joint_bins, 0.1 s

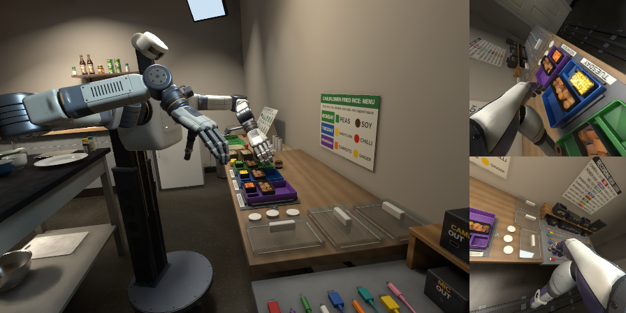R joints 63 97 -49 126 -104 71 -136, 440 -420 231, 1 0 -100, 98 -18 0, 96, tips 15 -12 123, 21 106 124, 4 106 125, -13 107 122, -28 104 102. L joints 83 38 -96 113 56 -47 10, 527 28 86, 32 8 -94, -33 95 -2, 96, tips 15 21 117, 21 -115 119, 4 -116 120, -13 -116 117, -28 -112 96. Torso joints 687. Base. Camera 667 -1004 400, -24 93 -27, 97 23 -7

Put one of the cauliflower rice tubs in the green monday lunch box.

128 128 128 128 128 129 128 255 128 128 128 128 128 128 128 128 128 128 128 128 128 128 128 130 143 126 131 144 134 112 255 128 128 128 128 128 128 128 128 128 128 128 128 128 128 128 128 128 128 128
